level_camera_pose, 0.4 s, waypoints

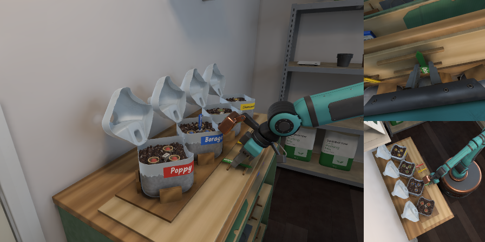R 181 410 663, -49 82 30, -52 0 -85, 23. Camera 436, -1 36 93, 100 2 0
R545603416451582530448500415023

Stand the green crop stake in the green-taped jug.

R546600418451582530448500415019
